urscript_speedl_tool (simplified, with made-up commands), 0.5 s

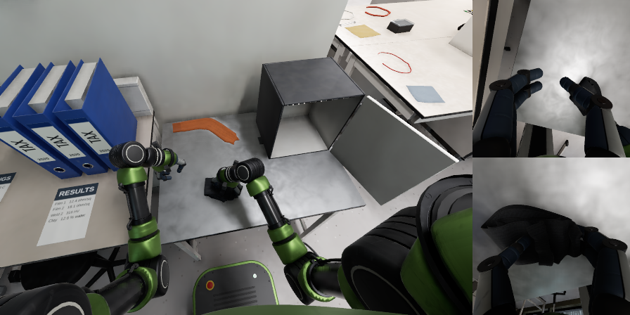R -43 754 355, -10 99 3, 94 11 -32, 63, tips 0 -41 145, 12 39 147, -12 39 147. L -250 653 383, -3 99 17, 88 -5 46, 27, tips 0 22 145, 12 -21 147, -12 -21 146. Base. Head -10 55. Camera 1595, 0 82 57, 100 0 0

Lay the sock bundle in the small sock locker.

right: speedl(in_tool([0.000, -0.013, 0.002, 0.00, 0.00, 0.00]), a=5)
right: rq_move(160)
right: set_thumb([0.000, 0.002, -0.002])
right: set_index([0.000, -0.012, 0.000])
right: set_middle([0.000, -0.012, 0.000])
left: speedl(in_tool([0.000, 0.000, 0.000, 0.00, 0.00, 0.00]), a=5)
left: rq_move(202)
left: set_thumb([0.000, 0.000, 0.000])
left: set_index([0.000, 0.000, 0.000])
left: set_middle([0.000, 0.000, 0.000])
set_base([0.000, 0.000, 0.000])
set_head([0.00, 0.00])
